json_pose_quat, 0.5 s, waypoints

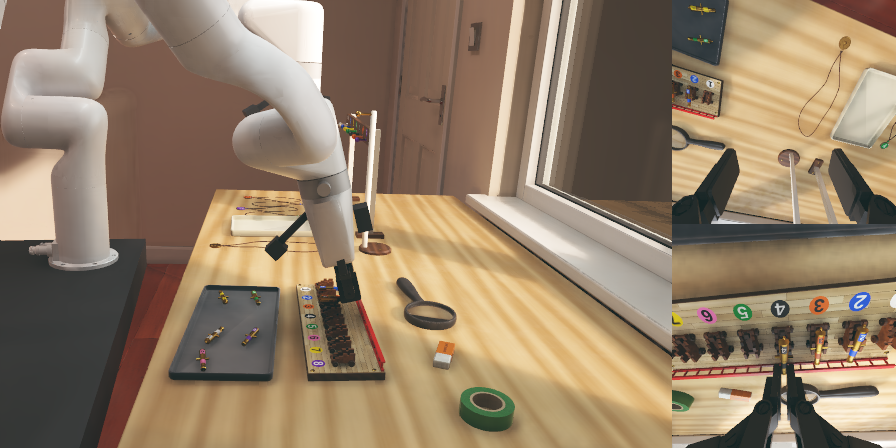R 505 -19 65, 27 -5 -96, 20 98 0, 5. L 467 274 211, 0 0 -100, -21 98 0, 89. Camera 293 -813 392, 22 94 -27, 98 -21 5
{"right": {"position": [0.505, -0.019, 0.065], "rotation": [0.136, 0.098, 0.986, -0.014], "gripper": 0.005}, "left": {"position": [0.467, 0.274, 0.211], "rotation": [0.000, 0.106, -0.994, 0.000], "gripper": 0.089}}

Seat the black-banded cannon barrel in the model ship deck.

{"right": {"position": [0.509, -0.020, 0.063], "rotation": [0.138, 0.055, 0.989, -0.006], "gripper": 0.000}, "left": {"position": [0.468, 0.274, 0.211], "rotation": [0.002, 0.105, -0.995, -0.001]}}
